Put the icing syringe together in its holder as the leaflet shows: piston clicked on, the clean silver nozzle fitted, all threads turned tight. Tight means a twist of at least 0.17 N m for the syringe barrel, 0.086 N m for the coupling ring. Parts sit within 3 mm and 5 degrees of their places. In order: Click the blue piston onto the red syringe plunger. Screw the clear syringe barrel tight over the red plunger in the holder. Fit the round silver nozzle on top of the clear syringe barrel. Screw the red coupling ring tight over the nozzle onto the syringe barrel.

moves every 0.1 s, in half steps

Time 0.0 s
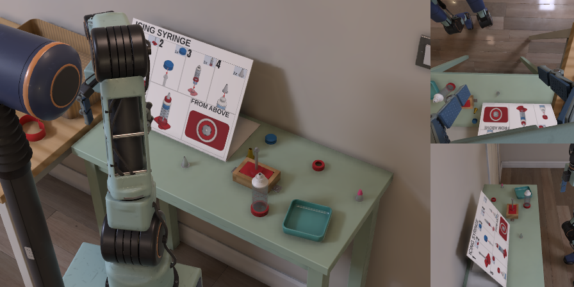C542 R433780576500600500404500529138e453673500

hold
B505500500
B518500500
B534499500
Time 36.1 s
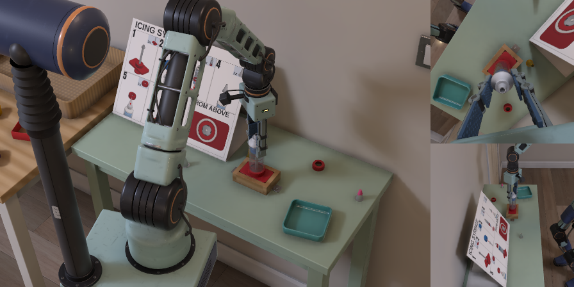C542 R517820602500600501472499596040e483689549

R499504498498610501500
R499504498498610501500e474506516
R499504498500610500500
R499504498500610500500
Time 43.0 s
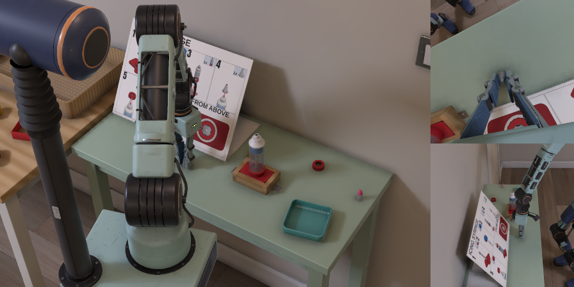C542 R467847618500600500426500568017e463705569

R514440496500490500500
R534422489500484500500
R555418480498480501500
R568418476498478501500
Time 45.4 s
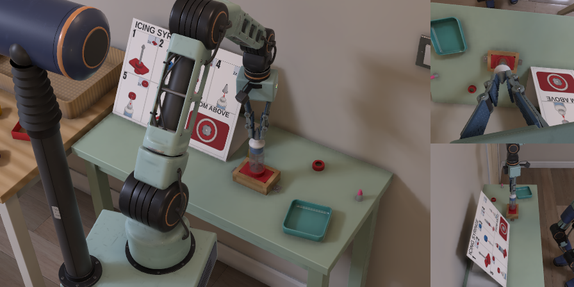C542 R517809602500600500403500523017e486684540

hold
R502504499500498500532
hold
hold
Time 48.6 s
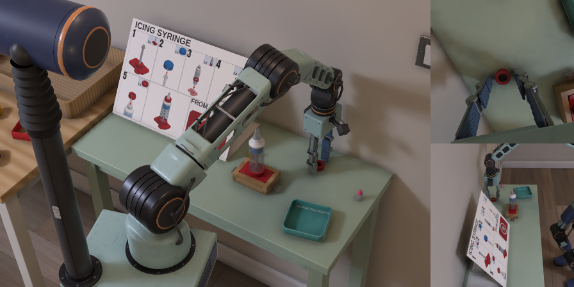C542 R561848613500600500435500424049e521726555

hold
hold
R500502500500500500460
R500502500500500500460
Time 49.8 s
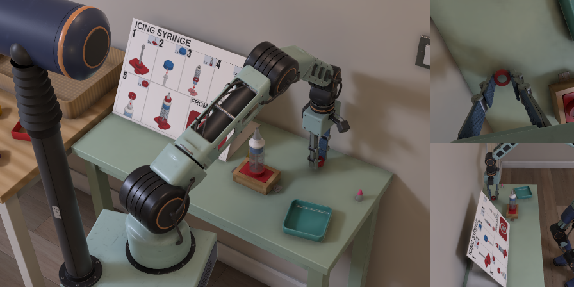C542 R560843613500600500440500420033e521722553

R456408489500436500500e488428457
R443406486498422501500
R438408484498418501500
R436412485498418501500
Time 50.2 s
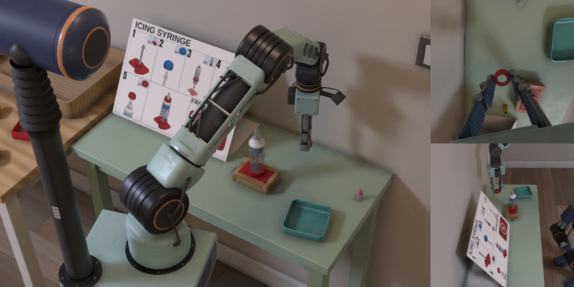C542 R549822610501600501491501400033e516705543

R434414484497418503500
R431414483497416503500
R426418483498416501500
R419426481498412501500
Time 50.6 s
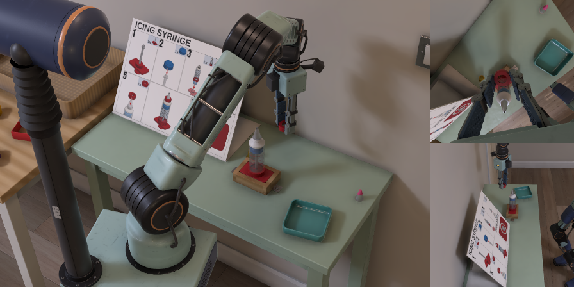C542 R534804606501600501552500414033e510692532

R419440481499412503500
R431470483497424503500
R445496485499440503500
R468506492499466503500
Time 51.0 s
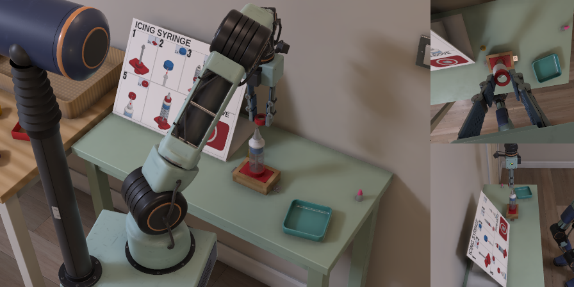C542 R518796602500600500590500456033e505686525

R488502499
hold
R501500502500500500500
R500502500
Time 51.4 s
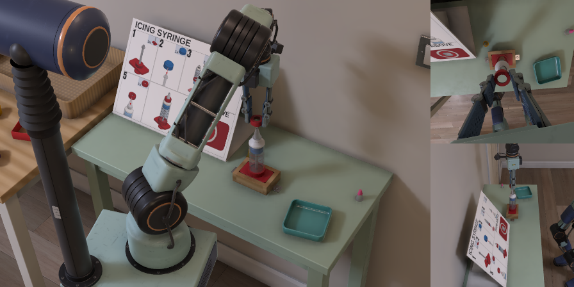C542 R517796602500600500592500461033e505686525

R500520500
R500538500
R500544500
R500540500
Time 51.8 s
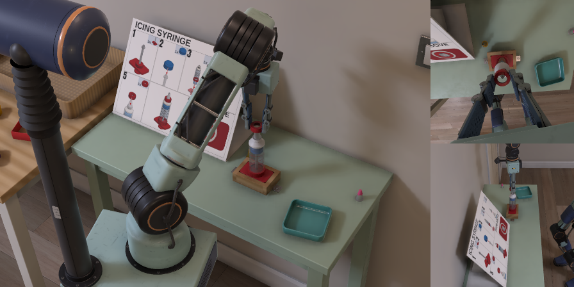C542 R517803602500600500592500461033e507688528

R500532500
R500524500
R500518500
R500516500
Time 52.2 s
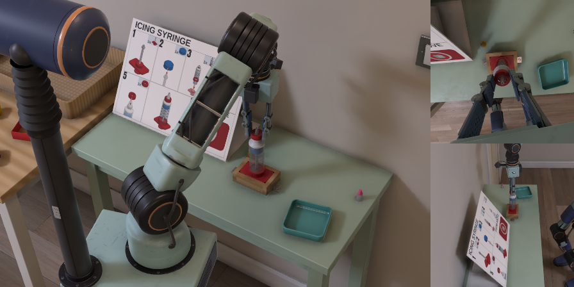C542 R517808602500600500592500461033e509690530

hold
hold
hold
R500504500500544500500
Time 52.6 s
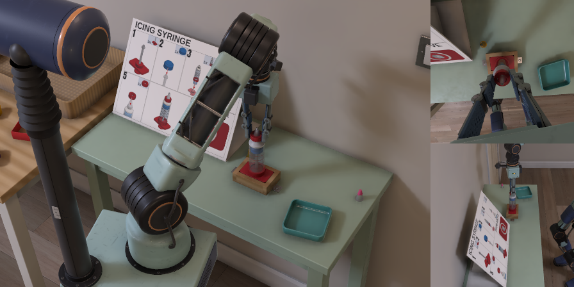C542 R517809602500600500592500461033e509691530

R502504499500588500500
R502504499500602500500
R502504499500604500500
R502504499500606500500
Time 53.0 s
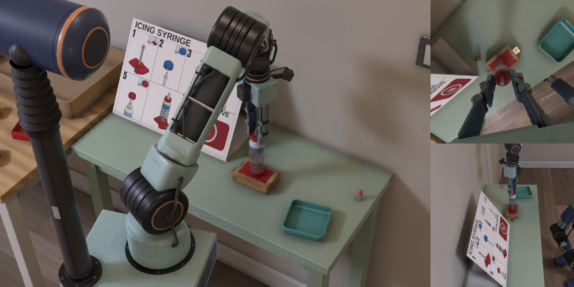C542 R517809602500600500545501411033e503688532

R501504497500606500500
R501504497500606500500
R501504497500606500500
R499504498500606500500
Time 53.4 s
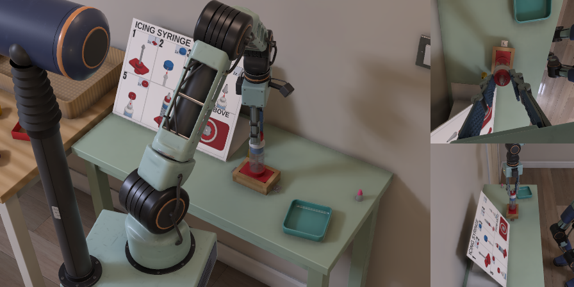C542 R517810602500600501468500405033e497686535

R499504498500606500500
R501504497500606500500
R501504497500606500500
R501504497500606500500
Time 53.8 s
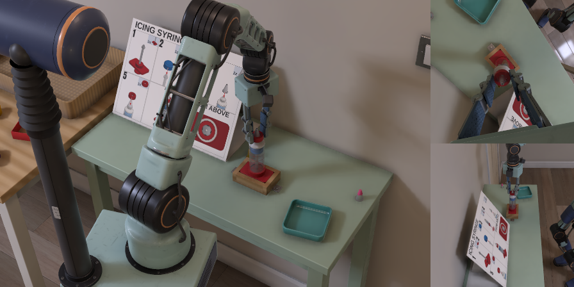C542 R517810602500600500410500456033e491685538

R499504498500606500500
R499504498501604502500
R499504498501604502500
R500504500500606500500
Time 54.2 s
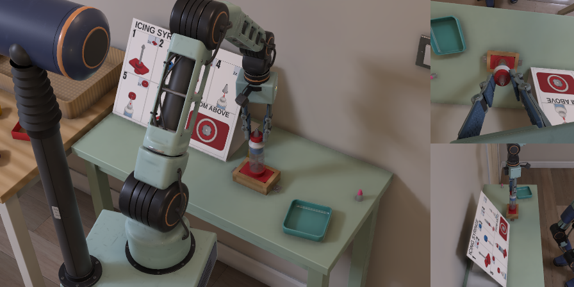C542 R517810602500600501405500532033e486684540

R500504500498604501500
R500504500501604502500
R499504498500604500500
R497504499500606500500
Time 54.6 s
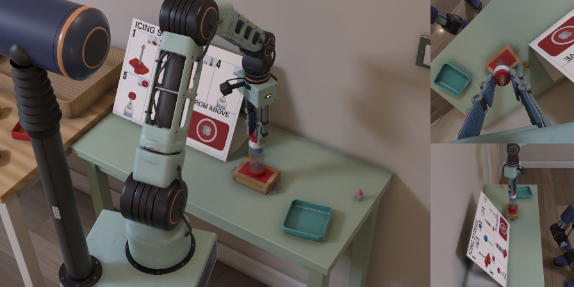C542 R517810602500600500455500589033e480684543

R498506501500606500500
R500506500501606502500
R500506500501606502500
R498506501500604500500
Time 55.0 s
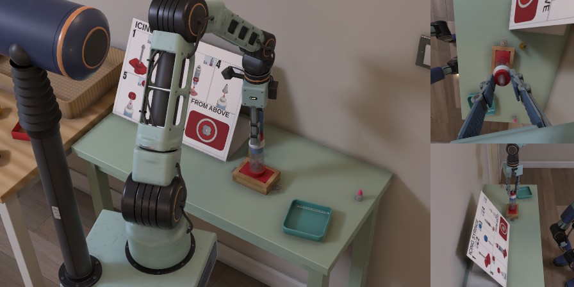C542 R517810602500600500532500595033e475685546

R498506501500606500500
R500506500500606500500
R500506500500604500500
R500506500500604500500
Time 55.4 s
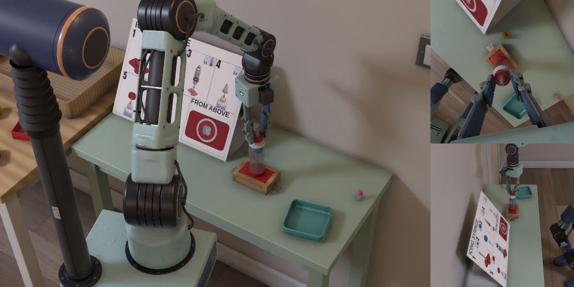C542 R517810602500600500590500544033e470687550

R500506500500606500500
R500506500500606500500e478510514
R500506500500598500500
R500504500500562500500
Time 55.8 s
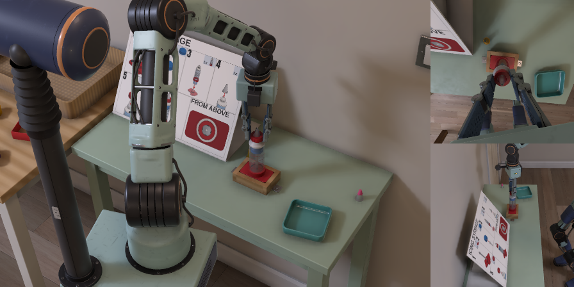C542 R517810601500600500595500470033e465689553

R500504500500522500500
hold
hold
R500500500
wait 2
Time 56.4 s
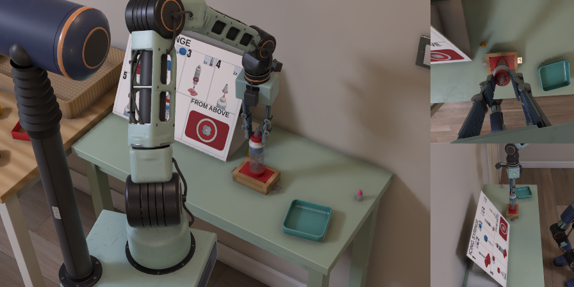C542 R517810601500600500592500461033e464689553

hold
R500500500500500500516
hold
hold
hold
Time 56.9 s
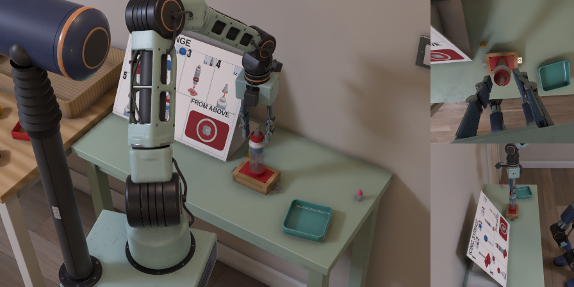C542 R517810601500600500592500461049e464689553

R501502502500484500500
R500504500500444500500
R500502500500412500500
R499500498499398498500
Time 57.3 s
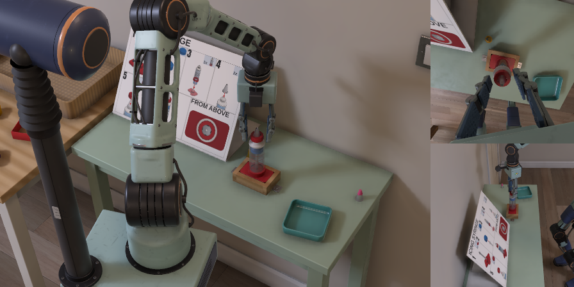C542 R517811602500600500600500497049e467688552

R498500501499396498500
R498500501500396500500
R500500500500396500500
R499500498500398500500
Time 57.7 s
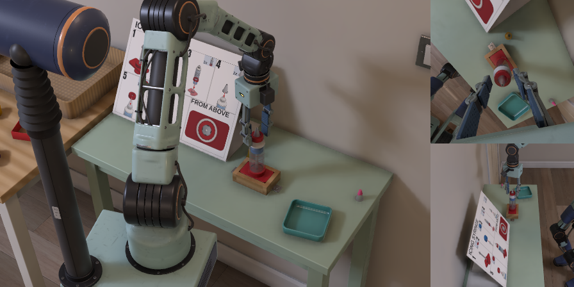C542 R517811602500600500573500569049e472686548

R499500498500396500500
R500500500500396500500
R500500500500398500500
R500500500500396500500
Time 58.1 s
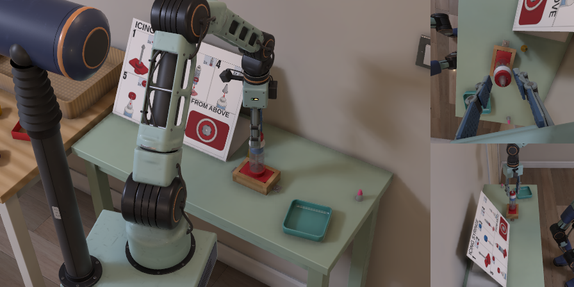C542 R517811602500600500503500600049e478685545

R500500500500396500500
R500498500500396500500
R500498500499398498500
R502500499499398498500
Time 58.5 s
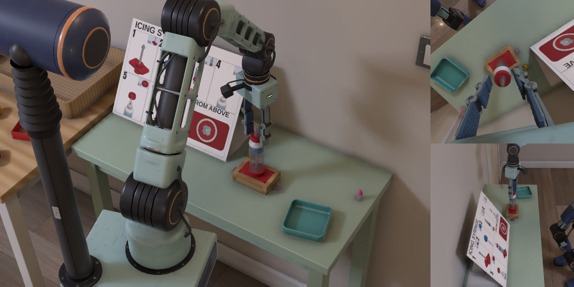C542 R517810602500600501432500573049e483684542

R500500500498396501500
R500500500498398501500
R500500500500398500500
R500500500500396500500
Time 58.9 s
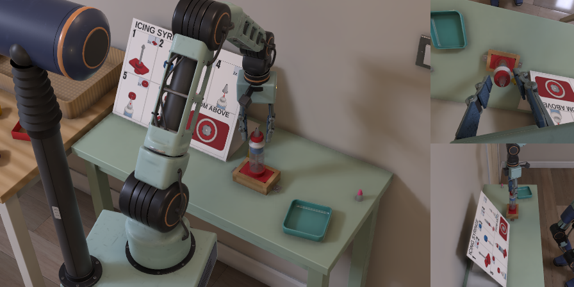C542 R517810602500600500400500503049e488685540

R502500499500396500500
R501500502500396500500
R500500500500396500500
R500500500499398498500
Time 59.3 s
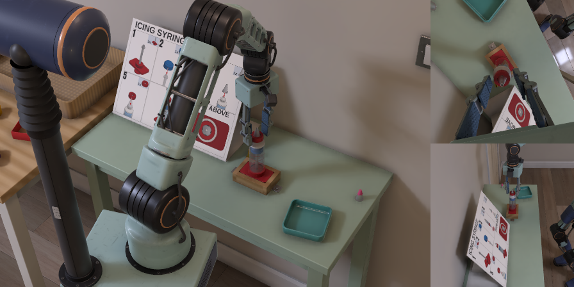C542 R517810602500600500428500431049e493685537

R500500500499398498500
R500500500500396500500
R500500500498396501500e535510484
R500500500500396500500
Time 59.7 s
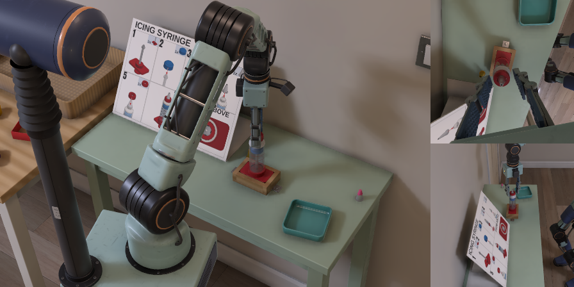C542 R517810602500600500498500400049e499687534

R501500502500398500500
R500500500500396500500
R500500500500396500500
R500500500498396501500
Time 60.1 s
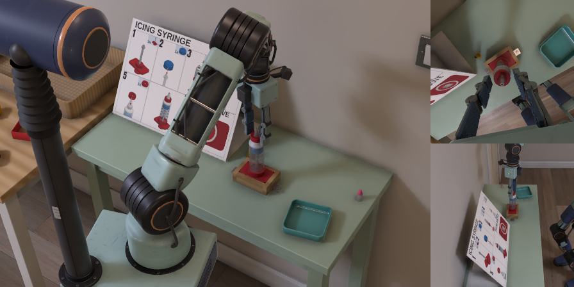C542 R517810602500600500569500428049e506689531

R500500500498414501500
R500502500500454500500
hold
R498500501500498500500
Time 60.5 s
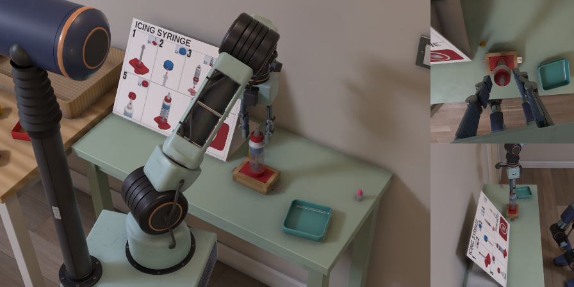C542 R517810602500600500592500461049e509691530

hold
R500500500
R499500498500502500460
R500500500500502500460
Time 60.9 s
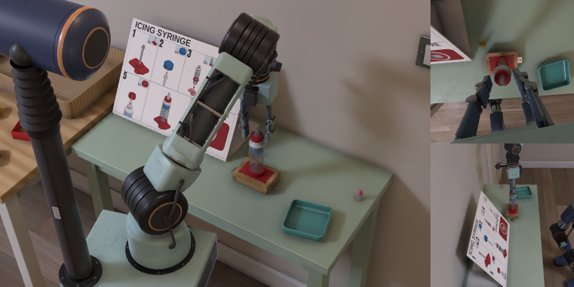C542 R517810602500600500592500461049e509691530

R500500500500500500460
R500500500500500500460
R500500500500500500490
R500500500500500500490
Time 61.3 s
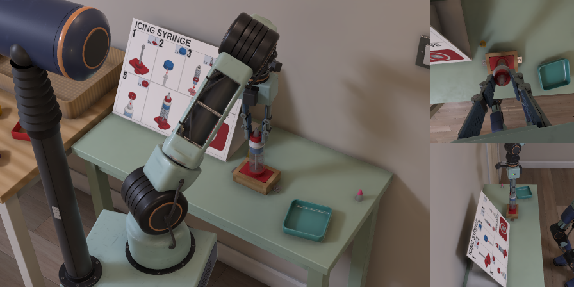C542 R517810602500600500592500460033e509691530

R500500500500516500490
R500500500500556500500
R500502500500590500500
R500502500500602500500
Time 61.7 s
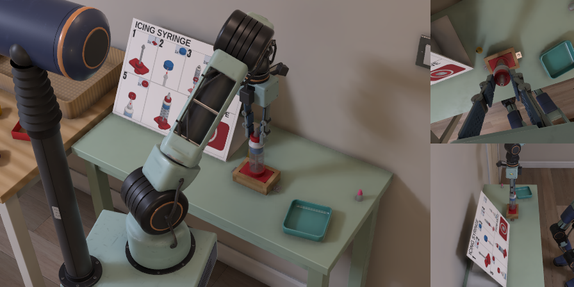C542 R517810602500600500571500429033e506689531

R502502499500604500500
R502502499502604499500
R502502499502602499500
R500504500500604500500
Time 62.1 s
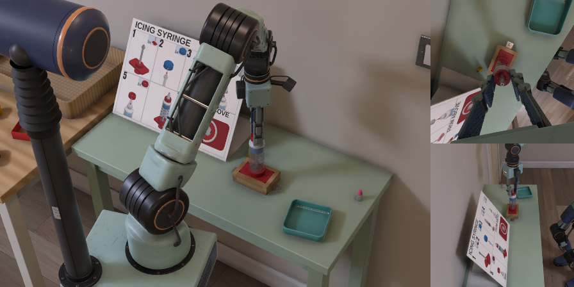C542 R517810602500600500500500400033e499687534

R500504500500604500500
R500504500500602500500
R502504499500602500500
R502504499500604500500
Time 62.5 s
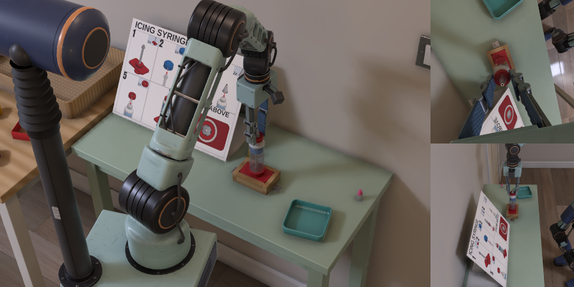C542 R517810602500600500430500429033e494686537

R501504497500604500500
R501504497500604500500
R501504497500604500500
R499504498499604498500
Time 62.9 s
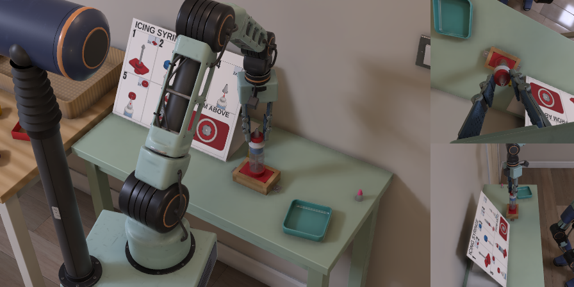C542 R517810602499600501400499500033e488685540

R499504498499604498500
R499504498500604500500
R502504499500604500500
R500504500500604500500
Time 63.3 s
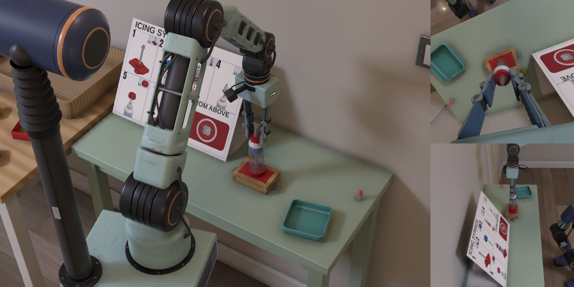C542 R517810602500600501429499571033e483685542

R499504498500604500500
R499504498500602500500
R499504498500604500500
R500504500498604501500
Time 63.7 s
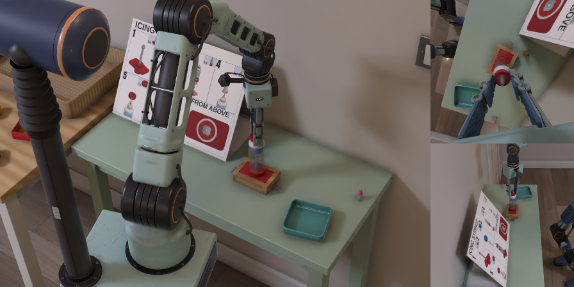C542 R517811602500600501500499600033e478685545

R500504500500604500500
R500504500500602500500
R499504498500604500500
R500504500500604500500
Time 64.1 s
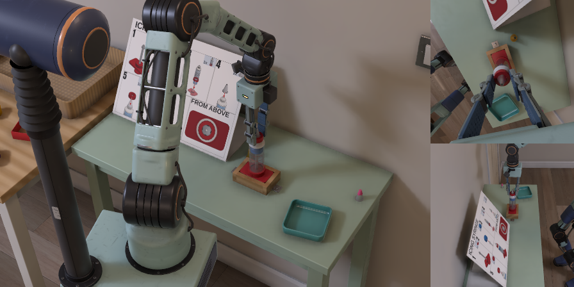C542 R517811602500600500571500570033e472686549

R499504498500602500500
R500504500500602500500
R500504500500604500500
R500504500500604500500
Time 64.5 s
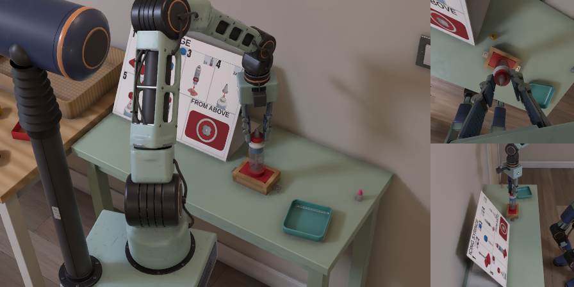C542 R517811601500600500600500500033e466688552

R500504500500588500500
R500504500500548500500
hold
hold
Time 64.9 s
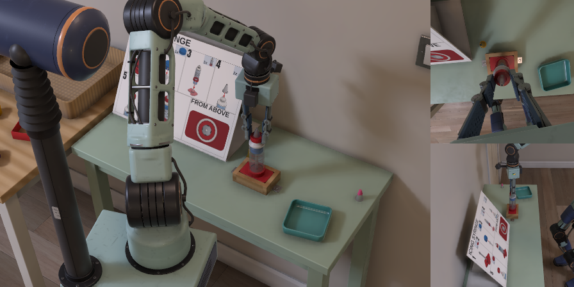C542 R517811601500600500592500460033e463690554

R500504500500498500516
hold
hold
hold
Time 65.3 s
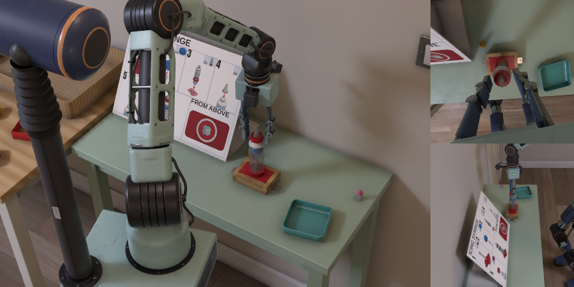C542 R517811602500600500592500460049e463690554

R499500498500498500500
R500500500500464500500
R500500500500422500500
R500500500500402500500
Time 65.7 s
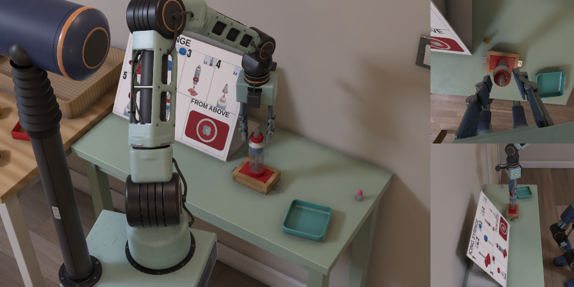C542 R517811601500600500599500488049e465689553

R500500500500398500500
R500500500500398500500
R500498500500394500500
R500498500500394500500
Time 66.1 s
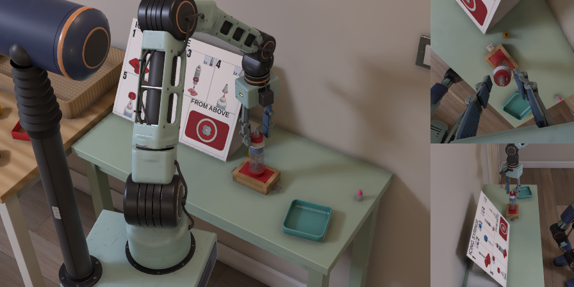C542 R517811601500600500579500561049e471687549

R500500500500396500500
R500500500500396500500
R500498500500396500500
R500500500500396500500
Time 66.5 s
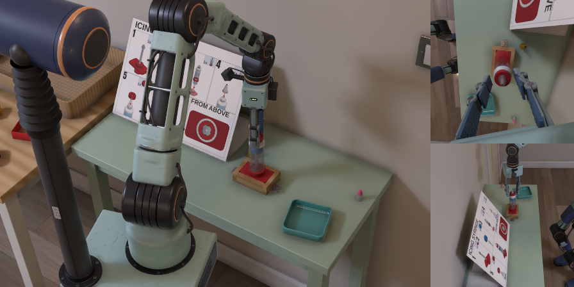C542 R517811602500600500512500599049e477686546

R500500500500398500500
R500500500500398500500
R500500500500396500500
R500500500500396500500e529498482
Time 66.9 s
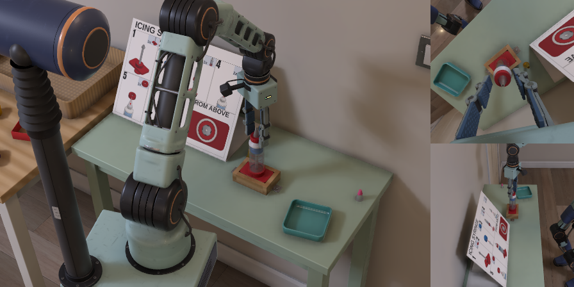C542 R517811602500600500438500579049e482685543

R500498500500398500500
R502498499500398500500
R500500500500396500500
R500502500500396500500
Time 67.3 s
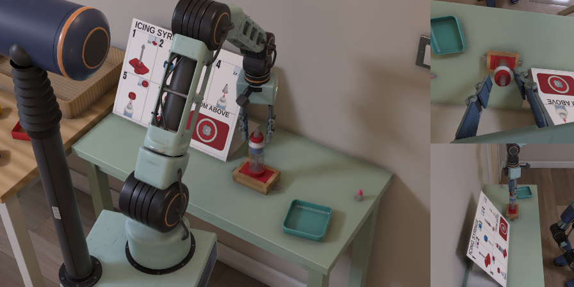C542 R517811602500600500401500512049e488685540

R500500500500398500500
R500500500499396498500
R500500500499396498500
R500500500500398500500
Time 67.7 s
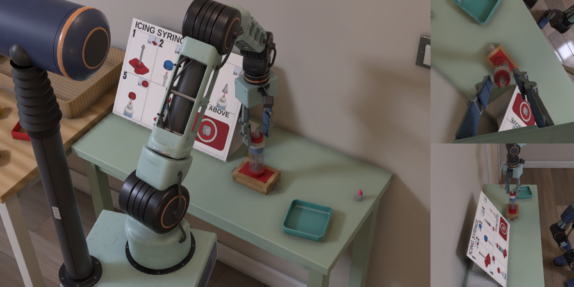C542 R517811602500600500421500438049e493686538

R500500500500398500500
R500500500500396500500
R500500500498396501500
R500500500498396501500
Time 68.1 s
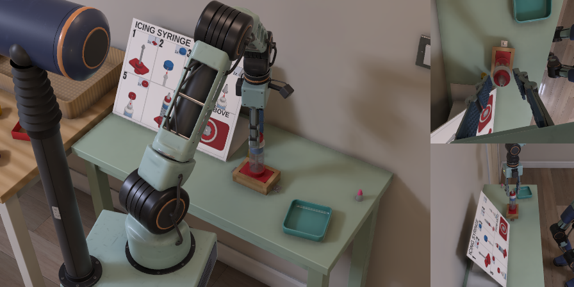C542 R517810602500600500487500401049e498687535

R500500500500396500500
R500500500500398500500
R500500500500398500500
R500500500500396500500
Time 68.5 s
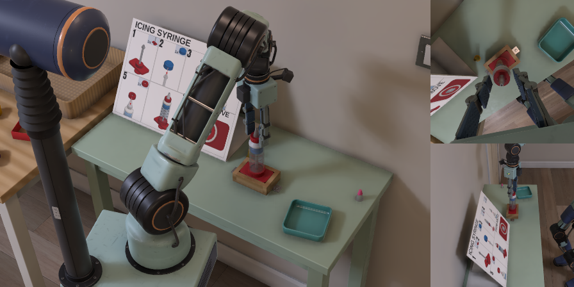C542 R517810602500600500561500421049e504689532

R500500500500400500500
R500500500500432500500
R500500500500474500500
hold
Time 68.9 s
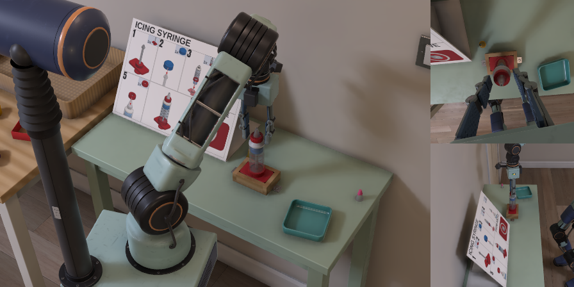C542 R517810602500600500592500461049e509691530

hold
R500500500500500500460
R500500500500500500460
R500500500500500500460
